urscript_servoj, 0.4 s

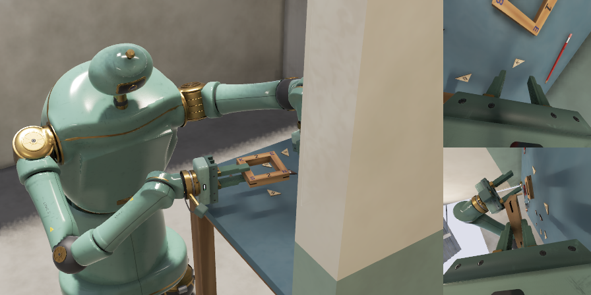R joints 87 6 -46 103 -126 48 71, 615 157 905, 22 98 0, -1 0 -100, 19. L joints 137 41 -77 73 -139 127 85, 730 297 896, 30 -1 -95, 95 13 30, 47. Torso joints 12. Camera 1627 -477 1759, -73 41 -55, 51 86 -3
servoj([1.5240, 0.1091, -0.7998, 1.8047, -2.1967, 0.8375, 1.2421]) # right
rq_move(211) # right
servoj([2.3978, 0.7142, -1.3466, 1.2827, -2.4185, 2.2145, 1.4755]) # left
rq_move(147) # left
set_torso([0.012])

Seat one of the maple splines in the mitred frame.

servoj([1.5241, 0.1089, -0.7992, 1.8062, -2.1964, 0.8371, 1.2424]) # right
rq_move(233) # right
servoj([2.4355, 0.5010, -1.5670, 0.8167, -2.3693, 2.3464, 1.6864]) # left
